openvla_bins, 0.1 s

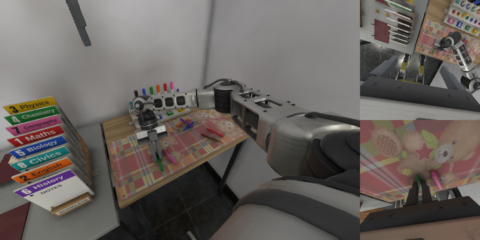R -89 142 521, 20 96 21, 91 -26 31, 10. L -220 -124 210, 0 77 64, 81 -37 45, 110. Base. Head -36 40. Camera 460, 0 -77 -64

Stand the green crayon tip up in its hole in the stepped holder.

128 124 127 128 128 128 20 128 128 128 128 128 128 255 128 128 128 128 128
